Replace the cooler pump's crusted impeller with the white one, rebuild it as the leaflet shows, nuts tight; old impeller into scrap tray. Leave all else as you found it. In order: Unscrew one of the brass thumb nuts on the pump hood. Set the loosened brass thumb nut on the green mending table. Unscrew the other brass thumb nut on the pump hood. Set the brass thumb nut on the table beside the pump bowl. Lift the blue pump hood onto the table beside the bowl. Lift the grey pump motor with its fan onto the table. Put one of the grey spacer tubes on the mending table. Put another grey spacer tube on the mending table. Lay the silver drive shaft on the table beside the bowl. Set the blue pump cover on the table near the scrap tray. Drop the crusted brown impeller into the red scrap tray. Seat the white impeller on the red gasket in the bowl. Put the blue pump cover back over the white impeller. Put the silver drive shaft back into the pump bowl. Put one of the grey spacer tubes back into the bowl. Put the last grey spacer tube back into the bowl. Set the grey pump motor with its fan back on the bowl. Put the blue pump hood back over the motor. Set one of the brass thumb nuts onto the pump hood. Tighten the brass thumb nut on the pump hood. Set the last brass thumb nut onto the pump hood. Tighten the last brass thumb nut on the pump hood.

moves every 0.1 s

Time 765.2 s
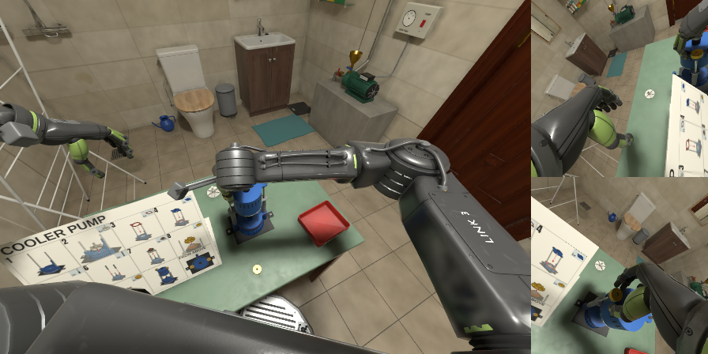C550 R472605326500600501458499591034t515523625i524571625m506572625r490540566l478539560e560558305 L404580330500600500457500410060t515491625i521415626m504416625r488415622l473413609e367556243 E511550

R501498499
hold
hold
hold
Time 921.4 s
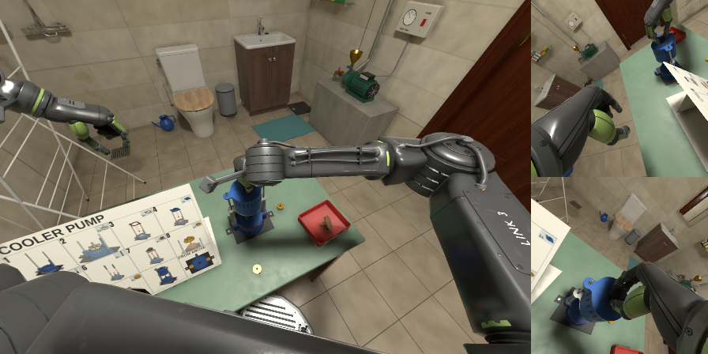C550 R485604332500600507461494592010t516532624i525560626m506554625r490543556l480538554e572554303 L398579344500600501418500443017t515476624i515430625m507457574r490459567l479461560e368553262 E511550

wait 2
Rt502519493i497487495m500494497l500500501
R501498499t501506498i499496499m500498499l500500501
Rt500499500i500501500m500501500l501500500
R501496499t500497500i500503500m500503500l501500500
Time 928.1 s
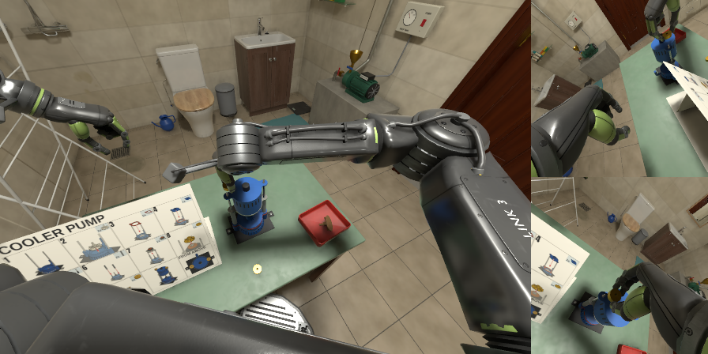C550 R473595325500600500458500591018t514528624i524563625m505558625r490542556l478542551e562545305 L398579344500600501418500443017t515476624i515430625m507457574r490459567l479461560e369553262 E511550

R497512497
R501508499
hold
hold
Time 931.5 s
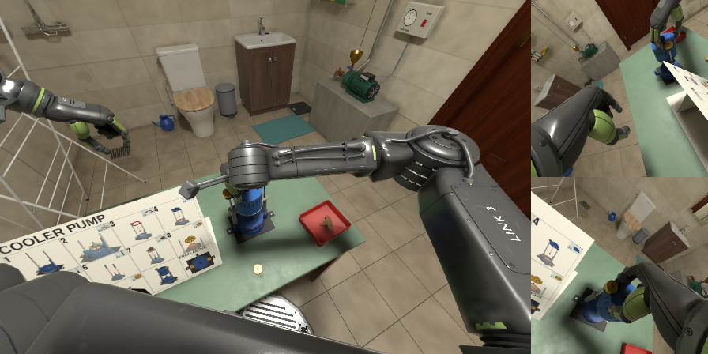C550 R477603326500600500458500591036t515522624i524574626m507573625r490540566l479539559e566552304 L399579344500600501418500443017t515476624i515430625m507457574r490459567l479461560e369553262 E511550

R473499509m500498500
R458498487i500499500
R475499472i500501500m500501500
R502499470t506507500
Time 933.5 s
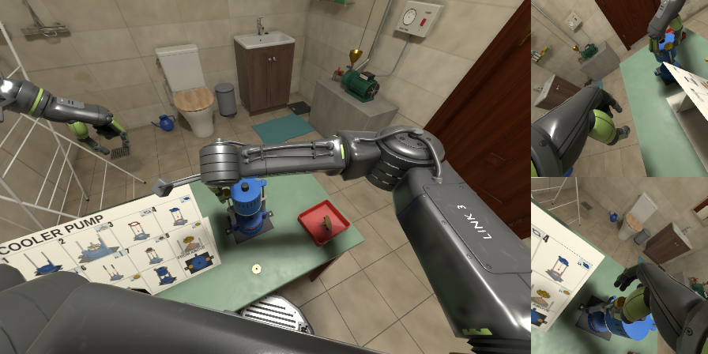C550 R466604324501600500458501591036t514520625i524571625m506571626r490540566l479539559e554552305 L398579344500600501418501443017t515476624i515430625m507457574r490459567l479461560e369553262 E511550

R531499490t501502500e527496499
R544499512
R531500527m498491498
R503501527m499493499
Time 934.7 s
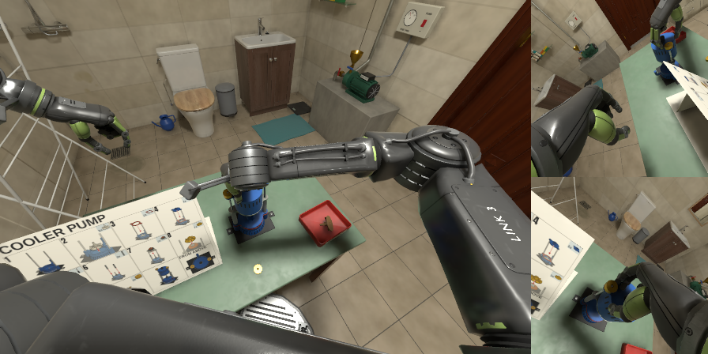C550 R478604326500600500458500591036t516522625i524574626m507572625r490540566l479539559e566552304 L399579344500600501418500443017t515476624i515430625m507457574r490459567l479461560e369553262 E511550

R472498509m500499500
R458499488
R482499484
R511498491t507507500e511496500
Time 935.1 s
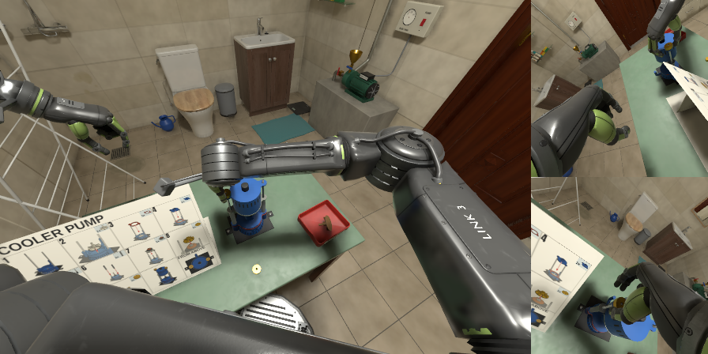C550 R467604326501600500458501591036t513520624i524571625m507571625r490540566l479539559e555553305 L398579344500600501418501443017t515476624i515430625m507457574r490459567l479461560e369553262 E511550

R520499497t502503500
hold
hold
R500499499
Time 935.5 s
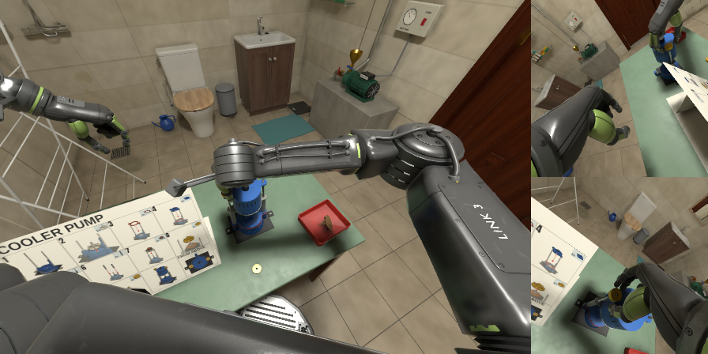C550 R471603326500600500458500591034t515522624i524571625m507571625r490540566l479539559e559551305 L398578344500600501418500443017t515476624i515430625m507457574r490459567l479461560e368553262 E511550

R497499499
R487499500
R479499498
R490499486
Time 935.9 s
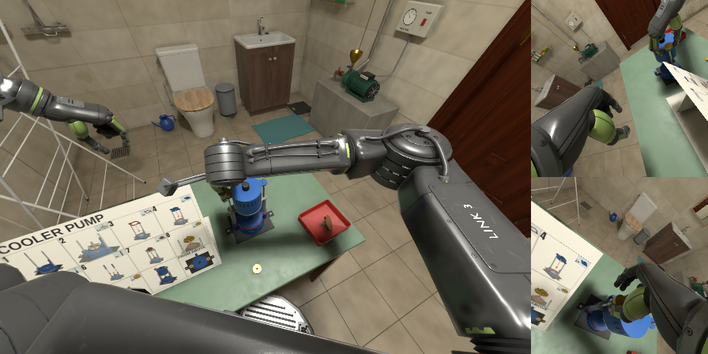C550 R466603326500600500458500591034t515522624i524571625m507571625r490540566l479539559e554551305 L398578344500600501418500443017t515476624i515430625m507457574r490459567l479461560e368553262 E511550

R509499477
R531499490
R542499511
R528500526m498490498e522496498
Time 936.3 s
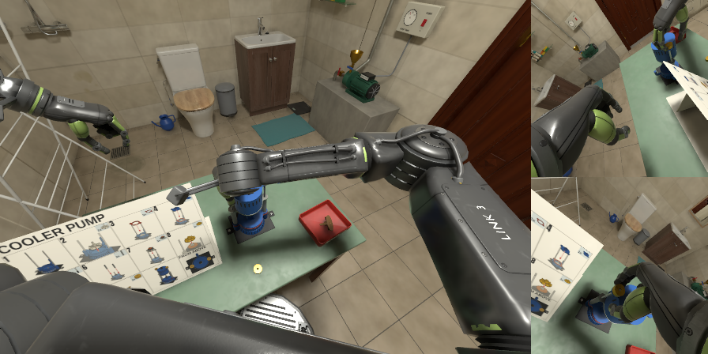C550 R476603323500600500458499591040t515523624i526580626m507576626r490540566l479539559e565552305 L399579344500600501418501443017t515476624i515430625m507457574r490459567l479461560e369553262 E511550

R503500527i498491499m499493498e495496501
R473498509m499499500
R458499486
R475499472m500501500
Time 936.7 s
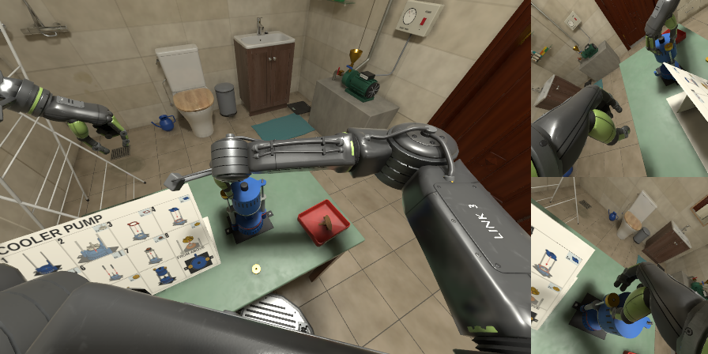C550 R467604327501600499458501591039t510517625i524571625m506571625r490540566l479539559e555551305 L398578344500600501418500443017t515476624i515430625m507457574r490459567l479461560e368553262 E511550

R502499470t506506500
R531499489t501502500
R543499512
R530500527m498490498e522496498
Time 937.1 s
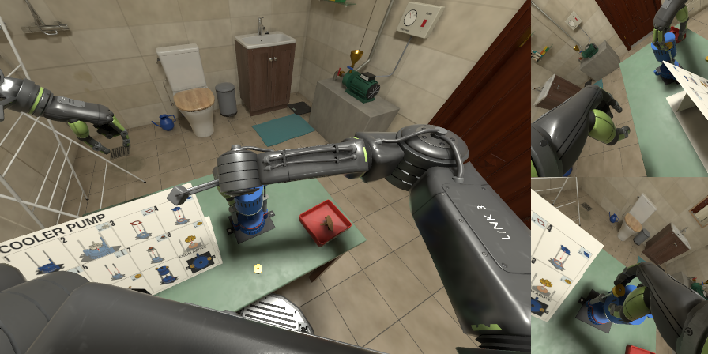C550 R476603323500600500457499591040t515523625i527579626m507576626r490540566l479539559e565552305 L399579344500600501418501443017t515476624i515430625m507457574r490459567l479461560e370553262 E511550

R503501527m499493499
R472499509i499497500m500499500
R459499488
R481498484
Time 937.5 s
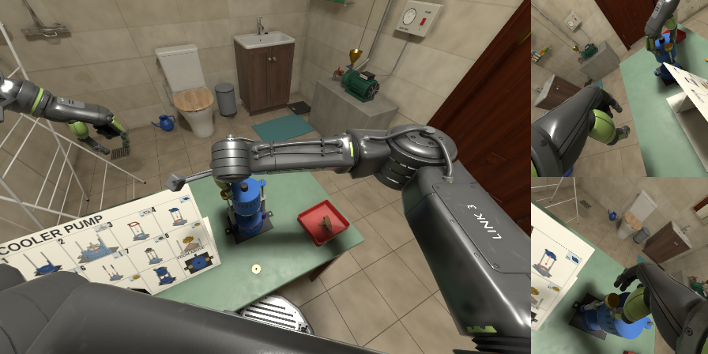C550 R468604328501600499458501591039t508516625i524571626m506571625r490540566l479539559e555552305 L398579344500600501418500443017t515476624i515430625m507457574r490459567l479461560e368553261 E511550

R510498490t507507500i500501500
R520499496
Rt501500500
hold
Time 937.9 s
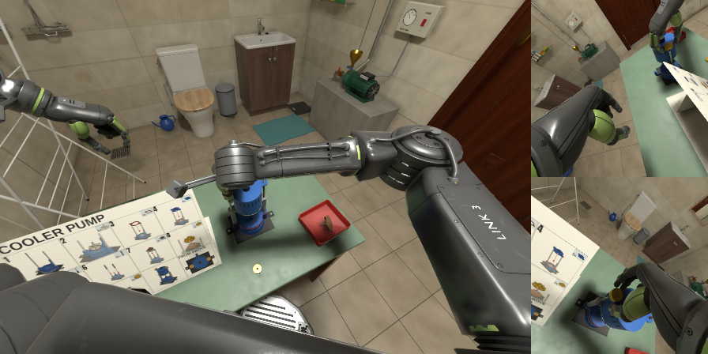C550 R472604325500600500458500591033t515523625i524572626m506571625r490540566l479539559e560552305 L398579344500600501418500443017t515476624i515430625m507457574r490459567l479461560e368553262 E511550

hold
R499499499
hold
R502494499t500493500i500507500m500507500
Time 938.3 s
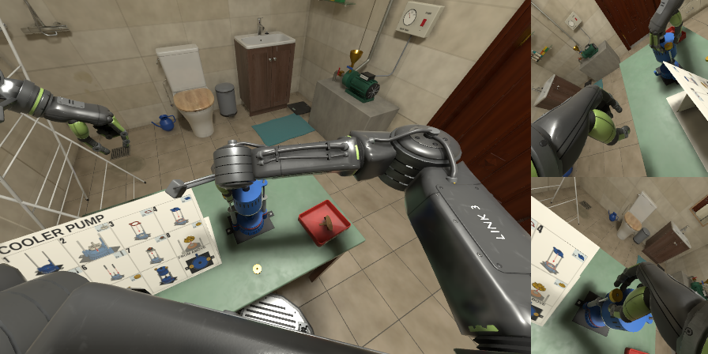C550 R471604325500600500458500591034t515522625i524572626m506571625r490540566l479539559e560552305 L398579344500600501418500443017t515476624i515430625m507457574r490459567l479461560e369553262 E511550

R502486499
R502481496m500506500
R503481490
R508485481e503487499
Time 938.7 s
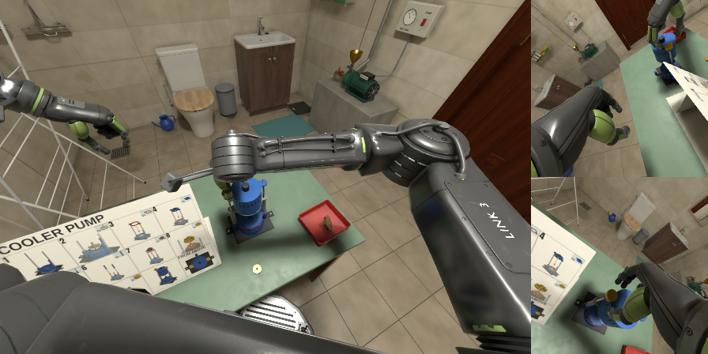C550 R472598324500600500458500591048t515516625i524578626m506578625r490540566l479539559e560549305 L398579344500600501418500443017t515476624i515430625m507457574r490459567l479461560e368553262 E511550

R514490470e510491499
R521500462e513500499
R524512460e513506499 Le500498501
R525526465
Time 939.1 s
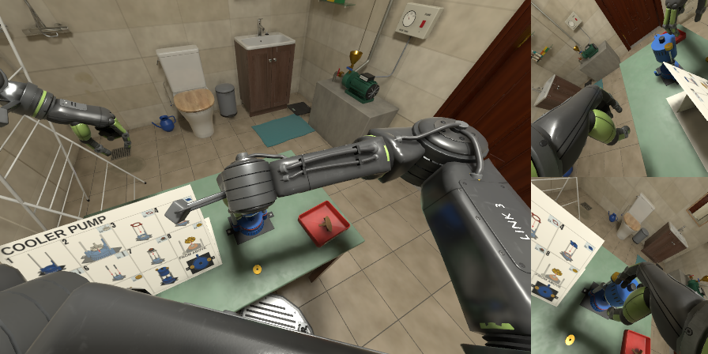C550 R480599310500600500458500591048t515515625i524579626m506578625r490540566l479539559e566549304 L398580344500600501418500443017t515476624i515430625m507457574r490459567l479461560e368553262 E511550

R524535470500500499500
R522539475
R521543479
R518545483e510526496
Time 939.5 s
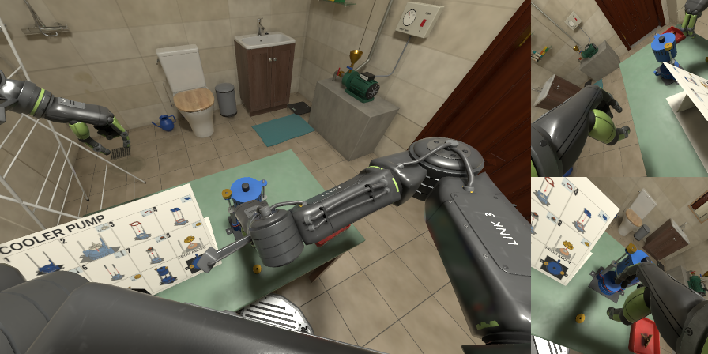C550 R489615299500600500458500591048t515515625i524579626m506578625r490540566l479539559e572558303 L398579344500600501418500443017t515476624i515430625m507457574r490459567l479461560e368553262 E511550

R515548486
R512549487
R508549488
R502547487e501544486
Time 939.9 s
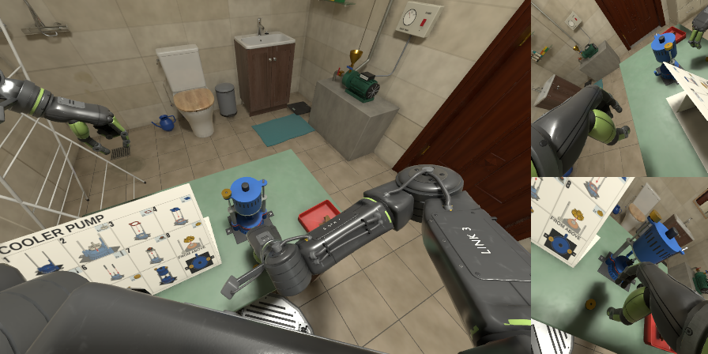C550 R494636293501600500458500591048t515515625i524579626m506578625r490540566l479539559e574572300 L398579344500600501418500443017t515476624i515430625m507457574r490459567l479461560e368553262 E511550

R496540487e500550481
R495533489e500545479
R497525494e503535481
R499515498e504521487
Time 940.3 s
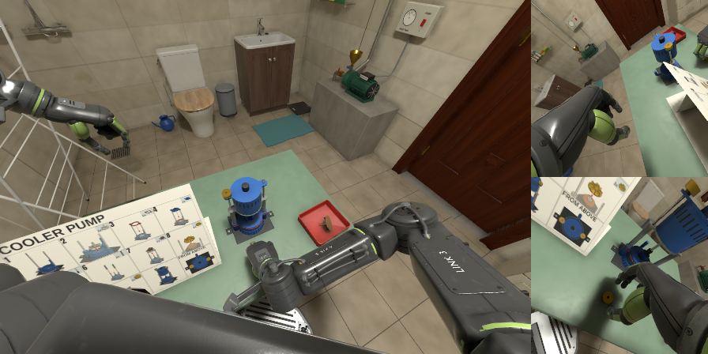C550 R492652289501600500458500591048t515515625i524579626m506578625r490540566l479539559e575591291 L398579344500600501418500443017t515476624i515430625m507457574r490459567l479461560e368553262 E511550

R501506499
hold
R501499499500500501500
hold
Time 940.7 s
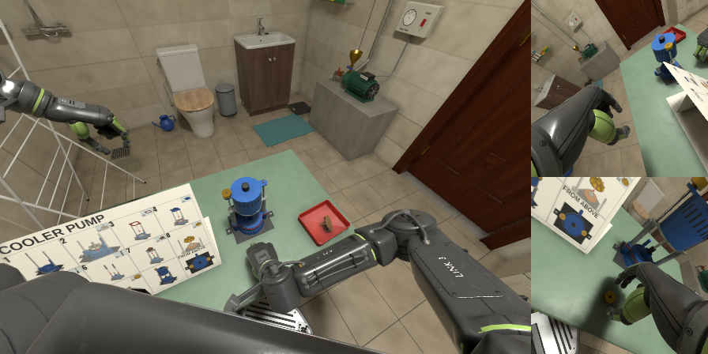C550 R492653289501600500458500591048t515515625i524579626m506578625r490540566l479539559e576593290 L398579344500600501418500443017t515476624i515430625m507457574r490459567l479461560e368553262 E511550

hold
R500506498t500507500i500495500m500495500
R499512499
R499515499t500507500i500495500m500495500e500513491
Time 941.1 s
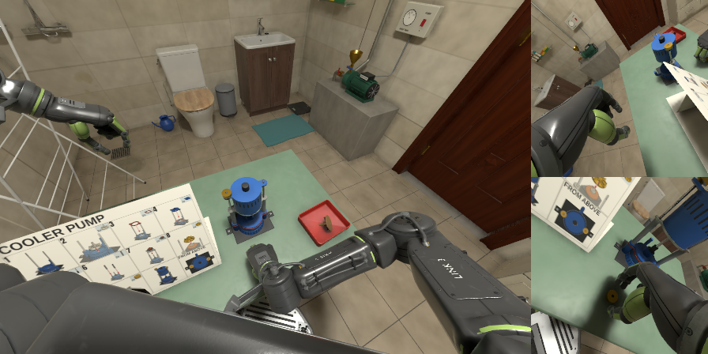C550 R492656289500600500458500591040t515520625i524575626m506575625r490540566l479539559e576594289 L398579344500600501418500443017t515476624i515430625m507457574r490459567l479461560e368553262 E511550

R500514499500501501500t500505500i500494500m500495500e503516487
R501509499t500504500i500494500m500495500e502512490
R501502499500500500500t499504500i500494500m500495500e500505496
Rt499505500i500494500m500495500e499501500
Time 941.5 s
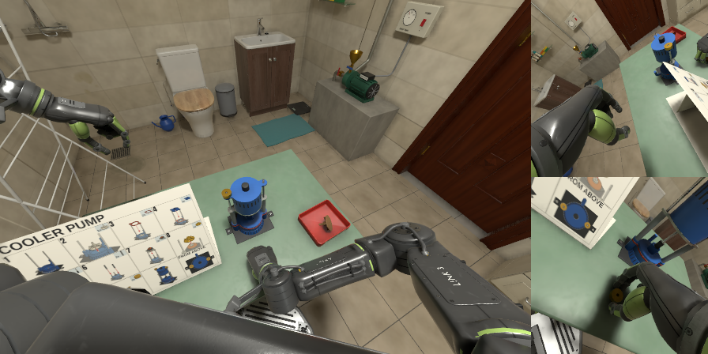C550 R492660289500600500458500591028t515525625i524568626m506569625r490540566l479539559e577599285 L398579344500600501418500443017t515476624i515430625m507457574r490459567l479461560e368553262 E511550

Rt500505500i500494500m500495500
Rt500505500i500494500m500495500
Rt500500499i500499499m500495500
Rt500503499i499497499m500499500
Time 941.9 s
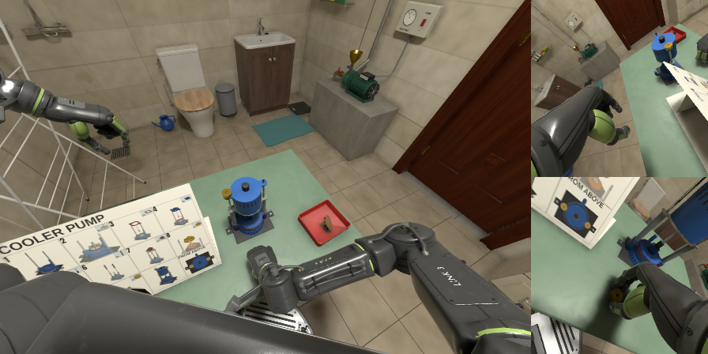C550 R492660289500600500458500591022t515527625i524565626m506564626r490540566l479539559e577599285 L398579344500600501418500443017t515476624i515430625m507457574r490459567l479461560e368553262 E511550

Rt501510497i499494498m500498498r500500499l500500499
R501498499t502517496i499492498m500496498r500500497l500500497
R501496499l501500497
R501488500m500495498r500500497
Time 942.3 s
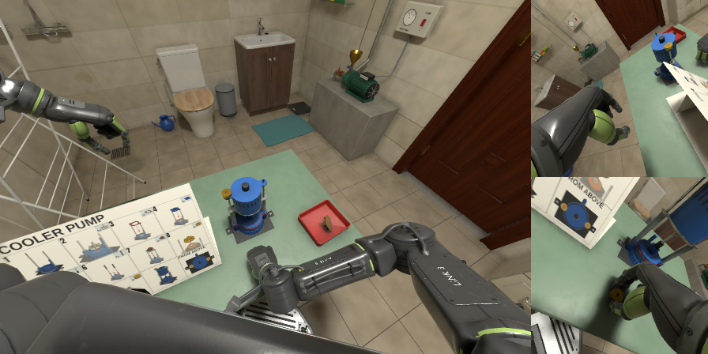C550 R492660289500600500458500591020t515529624i524564626m506564625r490540564l479539557e577599285 L398579344500600501418500443017t515476624i515430625m507457574r490459567l479461560e368553262 E511550

R502478501i498491498r500500497l501501497
R505466505m499494498e504484510
R508457510r500500497e507476514
R511451514t502515496i498490497r500500497l500500498e510471514
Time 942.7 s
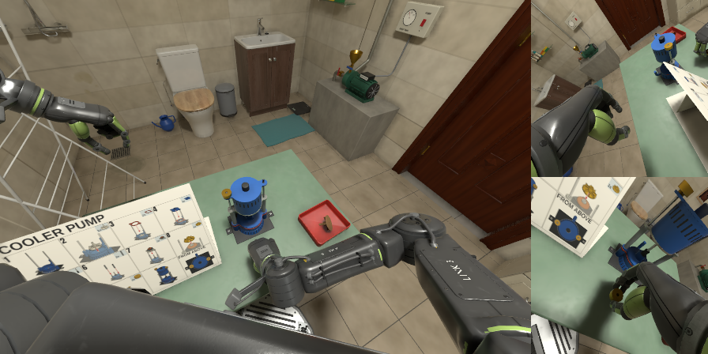C550 R494646292500600500458500591020t515529624i524564626m506564625r490540561l479540554e579592289 L398579344500600501418500443017t515476624i515430625m507457574r490459567l479461560e368553262 E511550

R511449515t502516496m500494498l500500498e511470513
R510449515t502517495i499489497m500493497r500501497l500500498e509468513
R507448515t502518495l500501498e506467513
R504448517e502467512
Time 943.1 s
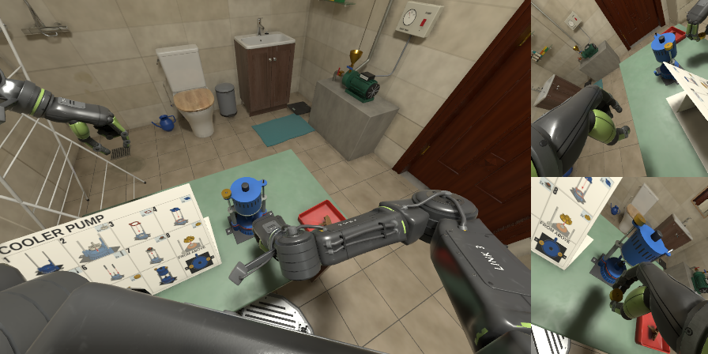C550 R497624299500600500459500591019t515529625i525564626m506563625r490541558l479540552e583579294 L398579344500600501418500443017t515476624i515430625m507457574r490459567l479461560e368553262 E511550

R501450519r500501499e500468511
R499453524l500501500e499468510
R497457530
R497463538r499501499l500501500
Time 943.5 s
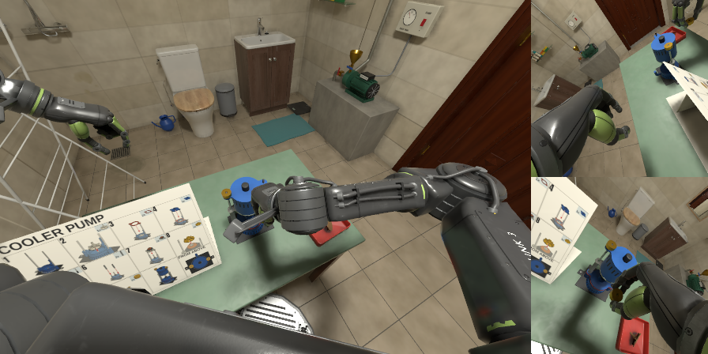C550 R497604310500600500459500591019t515529625i525564626m506563625r490542557l478542551e584565298 L398579344500600501418500443017t515476624i515430625m507457574r490459567l479461560e368553262 E511550

R498470543
R500479547
R502487547
R503495537
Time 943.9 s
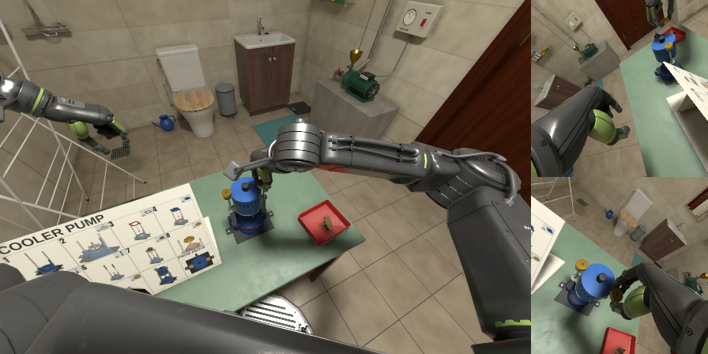C550 R497595330500600499459501591019t515529625i525564626m506563625r490542556l478542551e583559299 L398579344500600501418500443017t515476624i515430625m507457574r490459567l479461560e368553262 E511550

R503501526
R502507513
R502511503
R501508499
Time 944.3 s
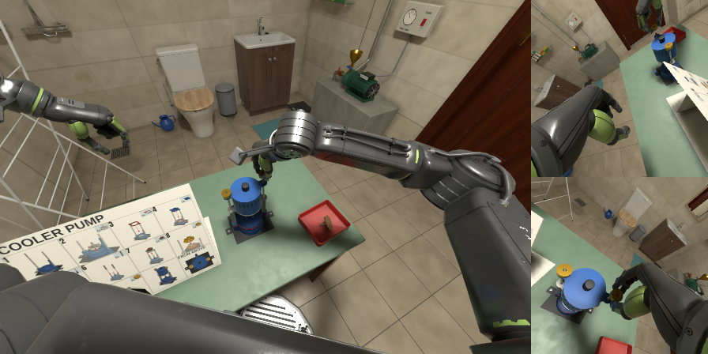C550 R497598337500600499459501591019t515529625i525564626m506563625r490542556l478542551e582561299 L398579344500600501418500443017t515476624i515430625m507457574r490459567l479461560e368553262 E511550

R501502499
hold
R501499498
R501500498i497489496
R501502499e501498500
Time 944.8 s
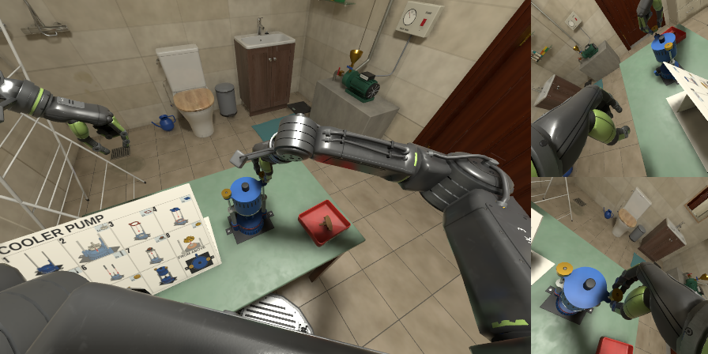C550 R497599337500600500459500591019t515529625i525564626m506563625r490542556l478542551e583562299 L398579344500600501418500443017t515476624i515430625m507457574r490459567l479461560e368553262 E511550

R500505499
R500506499
R501507498
R502507499501500502500
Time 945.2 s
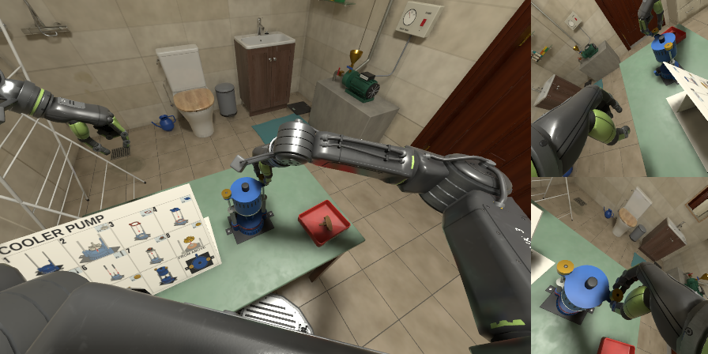C550 R497602337500600500459500591019t515529625i524564626m506563625r490542556l478542551e583563299 L398579344500600501418500443017t515476624i515430625m507457574r490459567l479461560e368553262 E511550

R502507499501500503500
R501504498501500503500
hold
hold
